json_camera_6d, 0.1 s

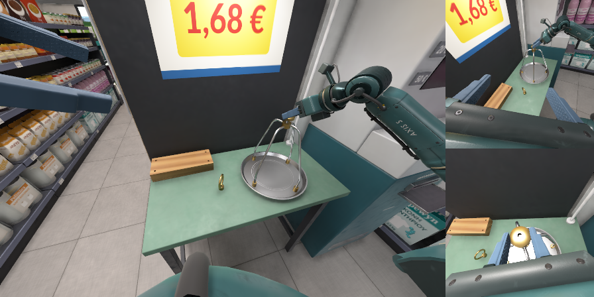R 236 -117 513, -36 9 93, 88 -29 37, 38. L -173 -94 187, 60 -5 80, 57 72 -39, 110. Base. Camera 527, 0 -79 -61
{"right": {"position": [0.236, -0.117, 0.513], "rotation": [-0.299, -0.954, -0.023, 0.884, -0.286, 0.370], "gripper": 0.038}, "left": {"position": [-0.173, -0.094, 0.187], "rotation": [0.558, -0.689, -0.463, 0.573, 0.723, -0.385], "gripper": 0.110}, "base": [0.000, 0.000, 0.000]}

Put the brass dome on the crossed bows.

{"right": {"position": [0.236, -0.114, 0.516], "rotation": [-0.299, -0.954, -0.024, 0.884, -0.287, 0.370], "gripper": 0.028}, "left": {"position": [-0.173, -0.094, 0.187], "rotation": [0.558, -0.689, -0.463, 0.573, 0.723, -0.385], "gripper": 0.110}, "base": [0.000, 0.000, 0.000]}
